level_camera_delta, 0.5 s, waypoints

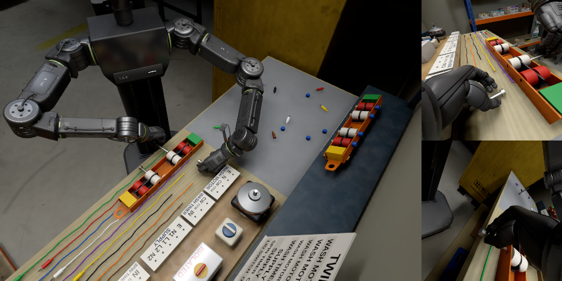R -205 858 642, 7 100 -6, 67 0 74, 3, tips 11 29 105, 19 43 106, 5 45 106, -9 36 47, -18 35 43. L -22 872 561, -42 84 34, 63 0 77, 21, tips 12 -23 104, 20 -56 105, 5 -56 105, -8 -34 55, -18 -33 50. Base. Camera 1748, 1 79 61, 100 -1 0

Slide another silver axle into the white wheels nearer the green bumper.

R505500494500504500497t502515495i498492497m500493497r500500500l500500500 L502475498488501484501i500499500m500499500r500500500l501500500 B500500500
